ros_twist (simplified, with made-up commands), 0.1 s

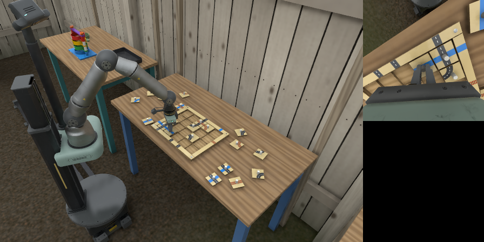R 535 -79 815, 0 1 -100, 0 100 1, 10. Base. Camera 285 -1169 1809, 22 74 -64, 96 -28 0

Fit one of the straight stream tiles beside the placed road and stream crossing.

twist: {linear: {x: 0.000, y: 0.000, z: 0.000}, angular: {x: 0.00, y: 0.00, z: 0.00}}
gripper: {position: 0.030}
cmd_vel: {linear: {x: 0.000, y: 0.000}, angular: {z: 0.00}}
